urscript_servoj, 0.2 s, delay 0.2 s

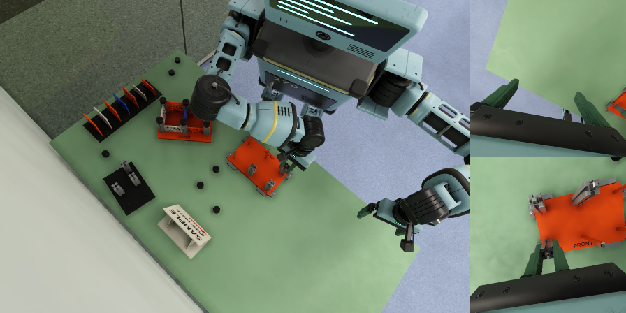R joints 127 -3 -101 109 -94 84 -51, 359 71 64, 20 -7 -98, -30 -95 1, 19. L joints 129 73 -91 113 97 -98 41, 439 385 152, 0 0 -100, 0 -100 0, 110. Torso joints 397. Base. Camera 815 1 1028, -39 -10 -91, -42 90 8
servoj([2.2130, -0.0486, -1.7567, 1.9004, -1.6410, 1.4711, -0.8908]) # right
rq_move(210) # right
servoj([2.2600, 1.2731, -1.5939, 1.9773, 1.6981, -1.7070, 0.7134]) # left
rq_move(0) # left
set_torso([0.397])
set_base([0.000, 0.000, 0.0000])

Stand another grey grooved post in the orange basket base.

servoj([2.2122, -0.0491, -1.7586, 1.9031, -1.6427, 1.4697, -0.8874]) # right
rq_move(168) # right
